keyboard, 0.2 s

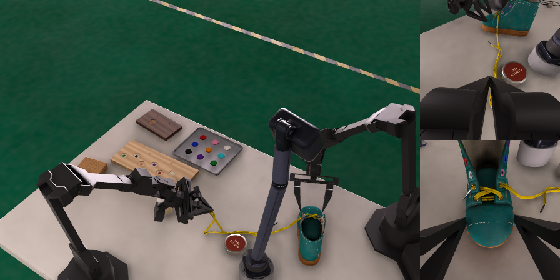R 271 1367 1141, -12 68 -73, -99 0 16, 66. L -48 1309 1091, 75 66 8, 8 3 -100, 0. Camera 1413, -2 68 73, 100 3 0

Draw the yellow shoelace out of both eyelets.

R> d1 r1 L> d32 f20 w2 z39
